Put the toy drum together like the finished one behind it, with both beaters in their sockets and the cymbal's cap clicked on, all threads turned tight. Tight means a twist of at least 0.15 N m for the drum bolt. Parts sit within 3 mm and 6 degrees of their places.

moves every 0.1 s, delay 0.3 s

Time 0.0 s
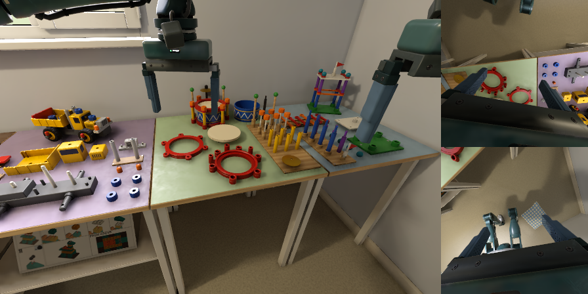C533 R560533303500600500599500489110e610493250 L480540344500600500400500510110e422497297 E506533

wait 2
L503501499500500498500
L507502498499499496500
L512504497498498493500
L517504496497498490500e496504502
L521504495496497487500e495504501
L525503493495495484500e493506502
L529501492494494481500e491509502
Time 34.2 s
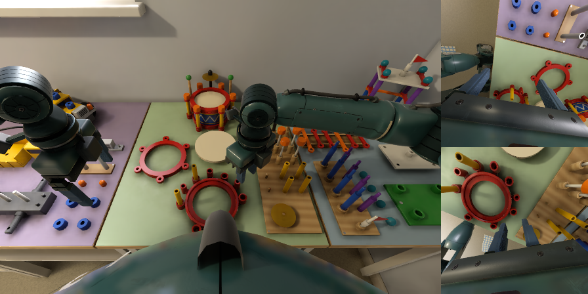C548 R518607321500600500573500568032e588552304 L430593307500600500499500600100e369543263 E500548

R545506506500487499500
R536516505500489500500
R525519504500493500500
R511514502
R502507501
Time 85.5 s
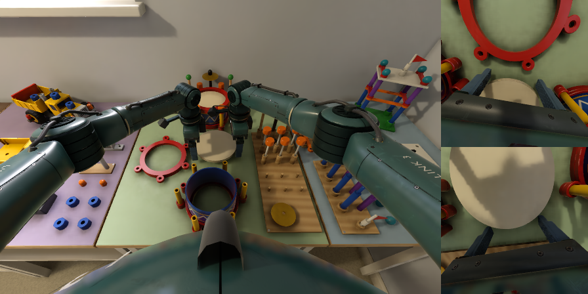C548 R513633371500600500490500600095e550558309 L474633366500600499490501600095e432563307 E500548

R500500500500500499497 L500500500500500500497
hold
R500500500500500500500 L500500500500500500497
R501500500500500500497
L500499500500500500497
R500500500500500500497
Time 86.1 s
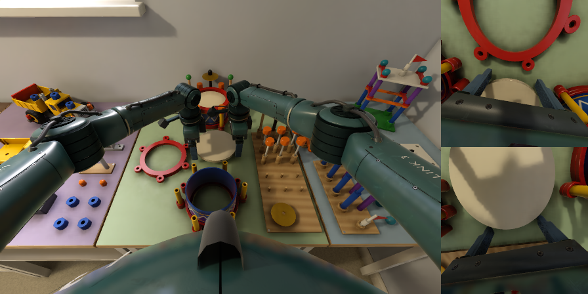C548 R513633371501600500490500600092e549558309 L474633366500600499490501600089e432563307 E500548

L500500500500500500497
R500500500500500500497
R500500500 L500500500500500500497
R500500500500500500497
L500500500500500500497
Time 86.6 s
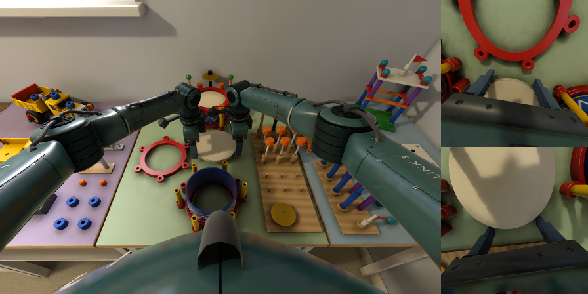C548 R513633371501600500490500600084e549558309 L474633366500600499490501600083e432563307 E500548

R500500500500500500497
L500500500500500500497
R500500500500500500497
L500500500500500500497
R500500500500500500497
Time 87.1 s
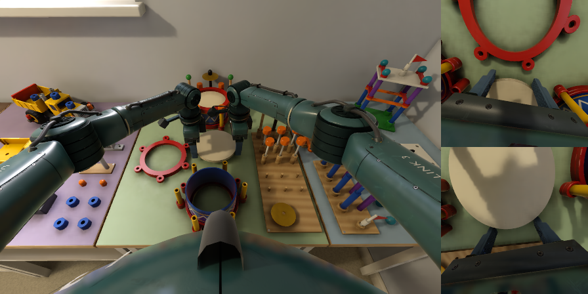C548 R513633371501600500490500600077e549558309 L474633366500600499490501600074e432563307 E500548

L500500500500500500497
R500500500500500500497
L500500500500500500497
R499500500500500500497
L501500500500500500497
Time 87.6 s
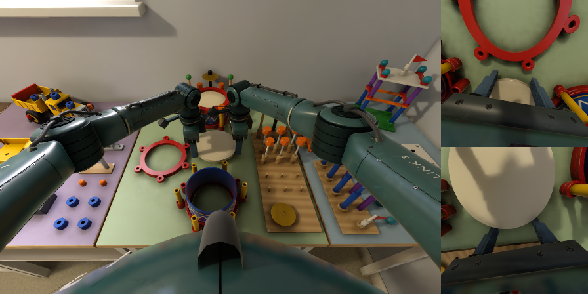C548 R513633371501600500490500600069e549558309 L474633366500600499490501600068e432563307 E500548

R498500500500500501497
L502500500500500499497
R498500499500500500497 L502500500
L502500500500501499497
R497500499500499501497
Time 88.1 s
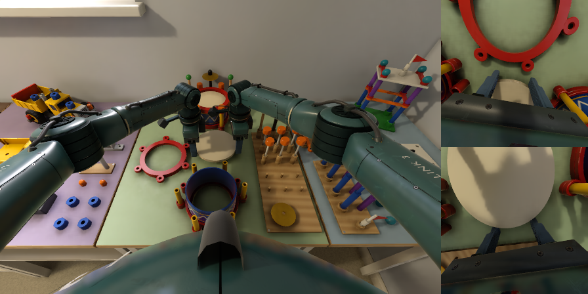C548 R513633371501600500491500600064e550558309 L474633366499600499490501599061e432563307 E500548

hold
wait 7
R497499499 L503499500
R497495499 L503494500
R497489499 L503489500
R497487500 L503487500
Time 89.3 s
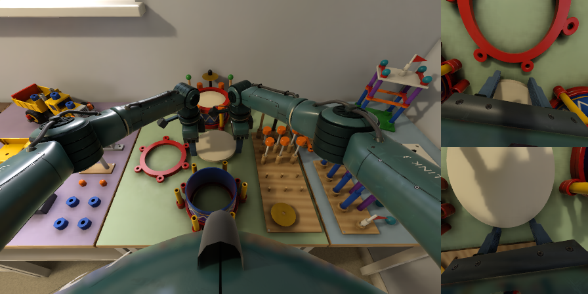C548 R513633371501600500491500600059e550558309 L473633366500600499490501600058e432563307 E500548

R497485500e504489503 L503485500
R497477499 L503476500
R497467499 L503467499e492483504
R497463496 L503463497e490481504
R496466491 L503466492
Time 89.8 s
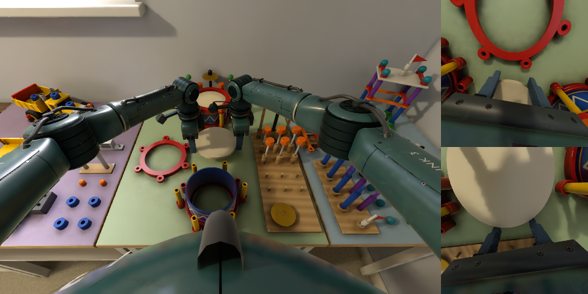C548 R513628371501600500490500600059e552555310 L473628366499600499490501600058e430561307 E500548

R496476479 L503476479
R495488466 L502488466
R495496458e532496496 L502495459
R495499457499500501500e526496496 L502498458
R495500456 L502500457
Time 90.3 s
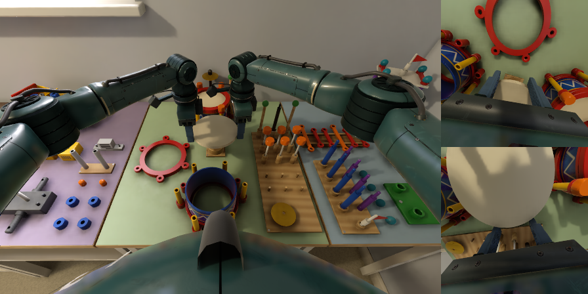C548 R513612367501600500491500600059e562547311 L473612362499600499490501600058e423553308 E500548

R495499457 L502500457
R495499458 L502499457e481503490
R495500456 L502500456e483501491
R495500457 L502500457
R495500458 L502500458
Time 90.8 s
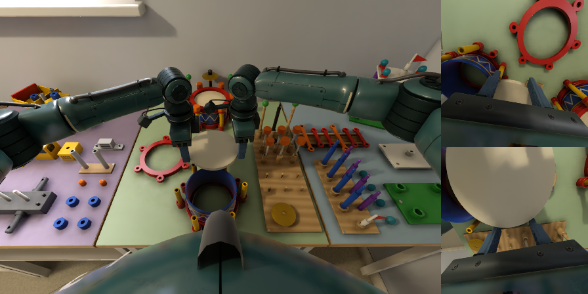C548 R512611345502600500491500600059e576545309 L472611341499600500490500600058e409556302 E500548

R495504462 L502504462
R495508467 L502508467
R496509480 L503509481
R497507493e499501500 L503507493
L504504499
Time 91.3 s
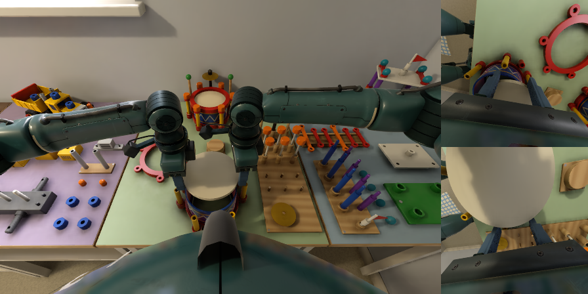C548 R512611323501600500491500600059e583546307 L471611319499600500490500599058e400557297 E500548

hold
hold
hold
hold
hold
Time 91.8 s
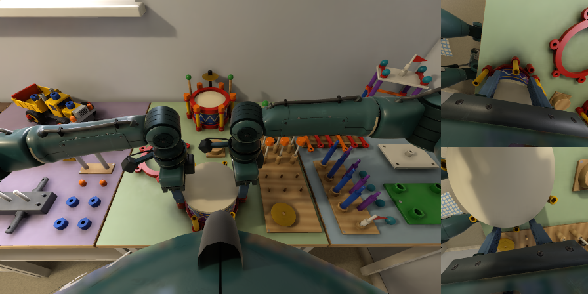C548 R512615318501600500491500600059e583548306 L471615314499600499490501600058e399560295 E500548

hold
R497502500 L503502500
R497504500 L504505500500500499500
R497506500 L504506500
R497506500 L503507500
R496507500 L503507500
R496506500 L503506500
R497504500 L504504500
hold
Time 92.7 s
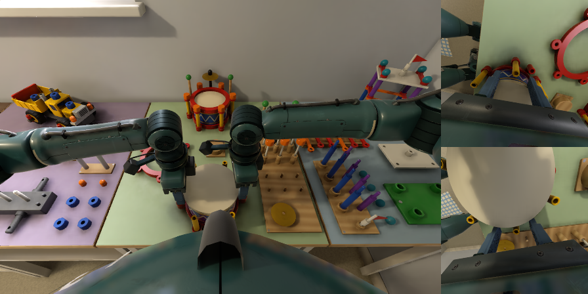C548 R512617318501600500491501600059e583549306 L472617314499600499490501600058e400561295 E500548

hold
R499501500 L501501500
R501501500 L499501500
R504501500500500500500 L497501499
R505498501 L495498499
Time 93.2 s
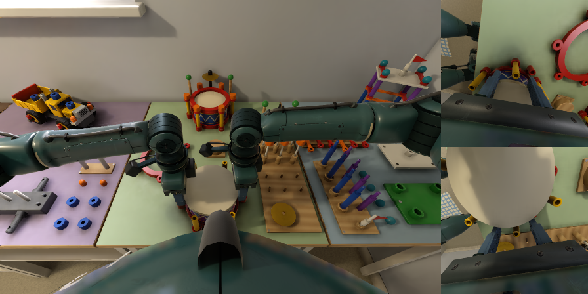C548 R512619319501600500491500600059e583550306 L471619314499600499490501600058e400561295 E500548

R505485501 L496485500
R504474500 L497475500
R502480500 L498481500
L499493500
hold
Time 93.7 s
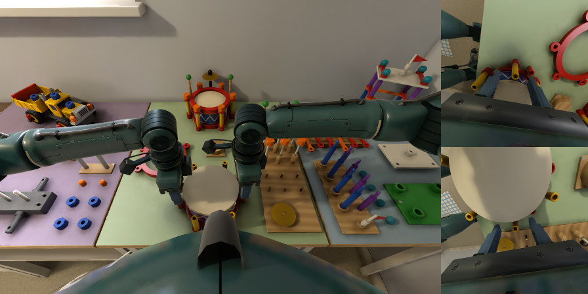C548 R513615319501600500491500600059e585548305 L470615314500600499490501600058e398560294 E500548

hold
R518489496500501500500 L491501516500494500482
R537479492500502500500 L483503533500487500500
R548477490500502500500 L479506541500484500500
R549480489500502500500e545485470 L478511542500484500500
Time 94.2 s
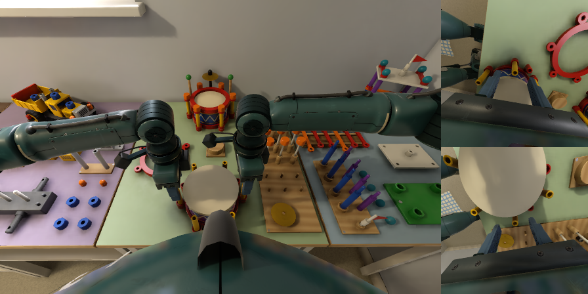C548 R514611318501600500491501600059e586546306 L469612314500600499490501599057e397558294 E500548

R549481489500502500500e543484466 L478516540500485500500
R550481489499503500500 L481521537501486500500e504503502
R550481489499503500500 L487529525501490500500
R550482489500502499500 L493534514501495501500
R548486489500502499500 L497527505
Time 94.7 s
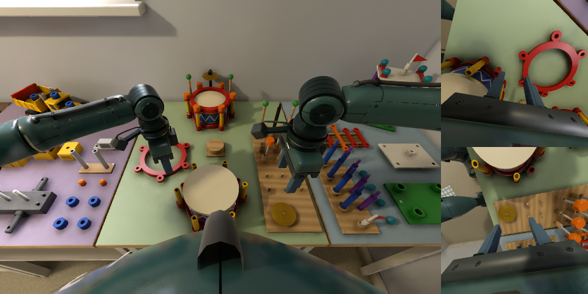C548 R540599313500600500495500600059e609538291 L458617336500600498462502592040e396558294 E500548

R541491491500502500500 L500512502
R525496494 L500505500
R509499498499501499500
hold
hold
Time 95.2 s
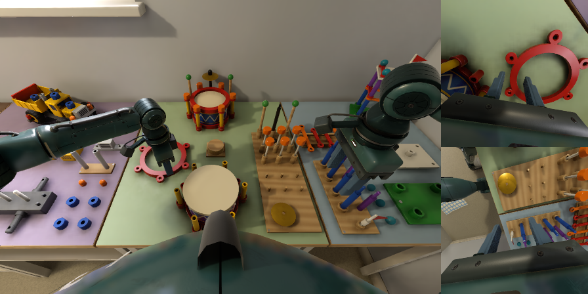C548 R564592307500600500499500600059e626536268 L455630342499600499455500589040e399563294 E500548

L500499500500499500500
hold
hold
hold
L501506500
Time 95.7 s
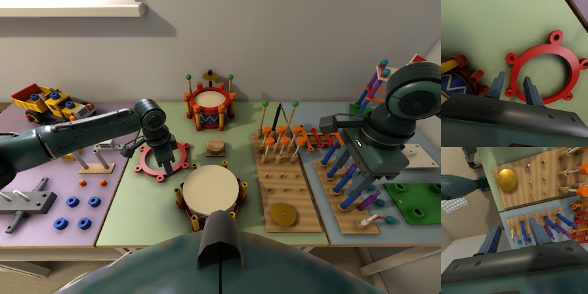C548 R565592307501600499500501600059e627536266 L455630341499600499455500589040e399563294 E500548

L502513499499499500500
L501515499
L500512499
L500507500
hold
hold
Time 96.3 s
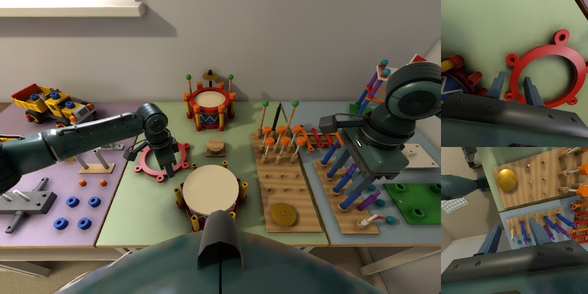C548 R565592307501600499500501600059e627536266 L455634341499600498454501589040e400565294 E500548

hold
L500500500500500500469
hold
hold
hold
hold
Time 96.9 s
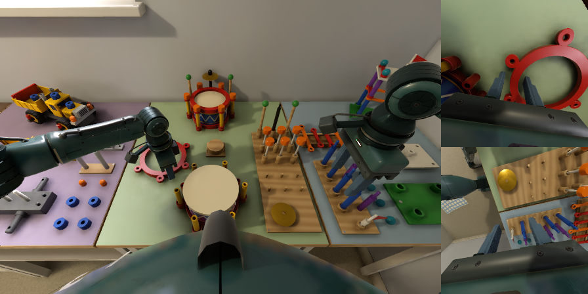C548 R565592307501600499500501600059e627536266 L455636341499600498454501589034e400566294 E500548

hold
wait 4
L500497500
L500491500
L500478500
L501461499501499500500
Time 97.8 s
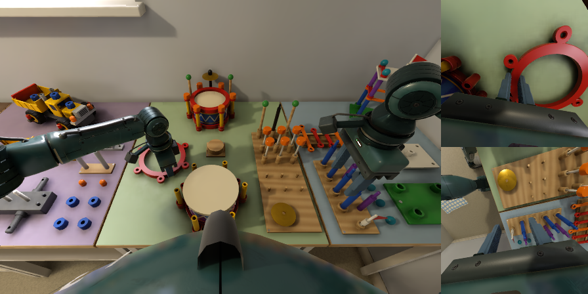C548 R565592307501600499500501600059e627536266 L455636341499600498454501589015e400566294 E500548

L506452496500498500500e495479505
L515453491500496500500
L526464484500493500500
L536477477500490500500
L542487474500488500500
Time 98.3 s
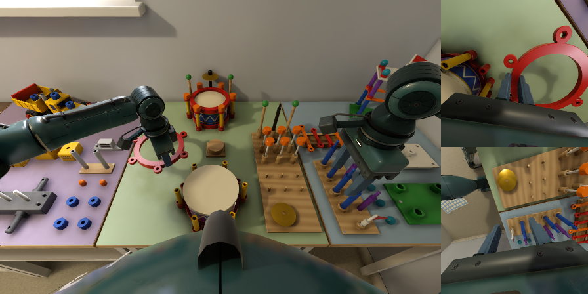C548 R565592307501600499500501600059e627536266 L457618340500600499452501588015e398559295 E500548

L544493473500488500500
L544496472500488500500
L545496472500488499500e531503513
L545496472500487499500
L544496472500487500500
